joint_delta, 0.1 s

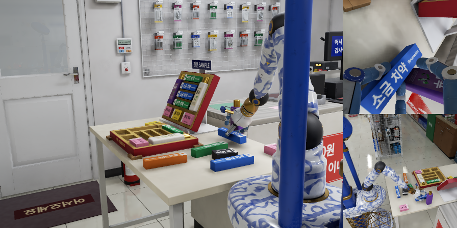R joints 32 28 8 118 119 17 -80, 604 -173 57, 72 -1 -70, 33 -87 35, 45, tips 0 -26 147, 35 20 147, -20 14 146. Torso joints 439. Base. Camera -565 686 436, 88 -43 -20, -44 -90 -3

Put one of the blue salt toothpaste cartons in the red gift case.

R576436579533389471601485t500509497i500500500m510489495 B500500500
